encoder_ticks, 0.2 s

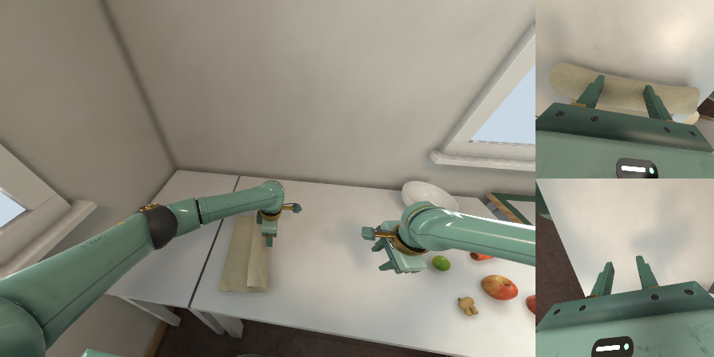R joints 89 61 -110 121 88 -80 -10, 403 -272 157, 14 0 -99, 98 17 14, 39. L joints 62 13 -78 73 89 -101 3, 484 50 74, 0 0 -100, -100 -5 0, 68. Torso joints 371. Base. Head 8 42. Camera 138 12 659, 74 10 -67, 14 -99 0
3065,2739,801,3427,3053,1143,1929,39,2751,2191,1159,2883,3061,896,2086,68,371,0,0,2048,2138,2526

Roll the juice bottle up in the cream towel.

3064,2739,801,3427,3053,1143,1929,39,2746,2193,1159,2880,3053,904,2079,68,371,0,0,2048,2139,2525
